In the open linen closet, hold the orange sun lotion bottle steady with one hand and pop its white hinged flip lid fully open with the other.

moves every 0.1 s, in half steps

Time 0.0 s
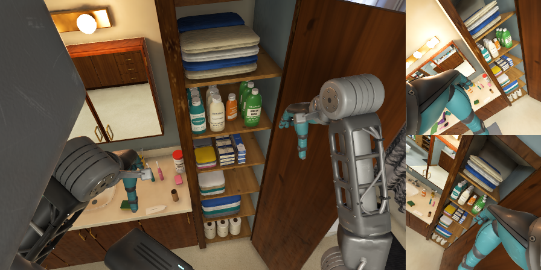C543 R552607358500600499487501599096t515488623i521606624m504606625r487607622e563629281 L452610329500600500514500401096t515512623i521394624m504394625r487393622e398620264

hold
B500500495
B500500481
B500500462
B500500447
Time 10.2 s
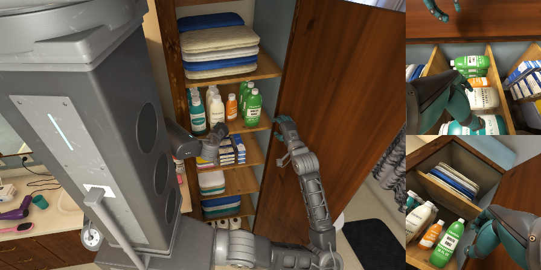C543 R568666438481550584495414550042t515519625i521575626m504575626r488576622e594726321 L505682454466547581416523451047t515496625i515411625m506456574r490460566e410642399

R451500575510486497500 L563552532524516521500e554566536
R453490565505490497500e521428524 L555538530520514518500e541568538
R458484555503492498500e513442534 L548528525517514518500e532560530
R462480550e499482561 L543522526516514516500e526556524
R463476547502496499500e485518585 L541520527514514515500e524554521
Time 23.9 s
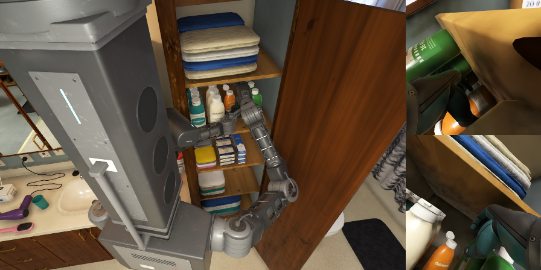C543 R534656491493557582495418556042t515518625i521575626m504575626r488576622e575714386 L527695516467509594406485468050t515498624i515409626m506457570r490459561e441687423

R512488398 L499500491i500501500m500499504r500500504
R511486405 L499500487502502499500t500499500
R509486425e534494455 L499500479502506496500r500500501
R507490445e525490464 L500500472503510494500m500500501
R503496470 L501498467502512492500r500500501
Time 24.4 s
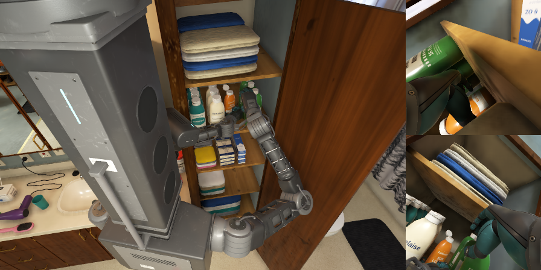C543 R537653470493557582495418557042t515518625i521575626m504575626r488576622e584714373 L527695512470508595405488471049t515497624i515410626m506456574r490460565e435687427

R501498490 L503498459503514489500
L505498450502510487500e465496516
L506498443502506487500e471494510
L509498432504504491500e485494506
L510498422503502494500
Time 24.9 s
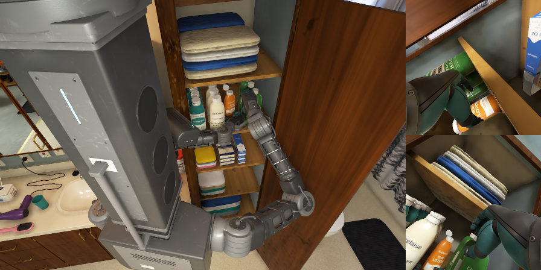C543 R537653468492557582495418557042t515518625i521575626m504575626r488576622e585714372 L529694498479509597402498480049t515497624i515410626m506456574r490460566e427686431

L512498414501502497500
L512498410
L510498411
L509498418e514490492
L508498435500500500500e514488492
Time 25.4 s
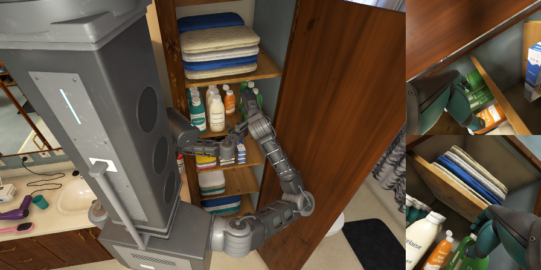C543 R537653468493557582495418557042t515518625i521575626m504575626r488576622e585714372 L532694476481509598402500481048t515496624i515410626m506456574r490460566e428685430

L506500452
L503500473
L501500490
hold
hold
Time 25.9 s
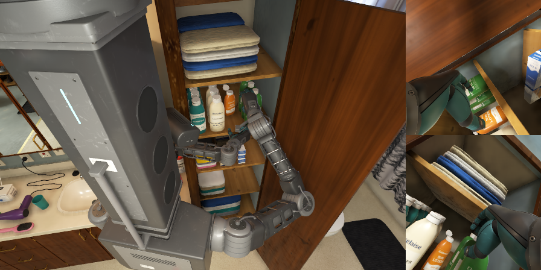C543 R537653468492557582495418557042t515518625i521575626m504575626r488576622e585714372 L533694469481509598402500481048t515496624i515410626m506456574r490460566e429684429

hold
hold
hold
hold
hold
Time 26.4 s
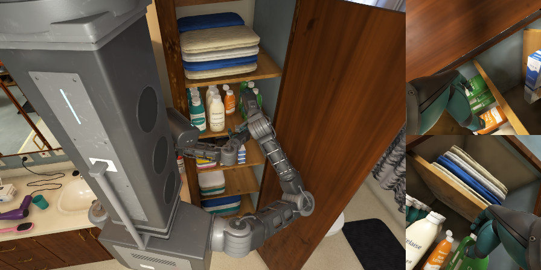C543 R537653468492557582495418557042t515518625i521575626m504575626r488576622e585714372 L533694469481509598402500481048t515496624i515410626m506456574r490460566e429684429

done
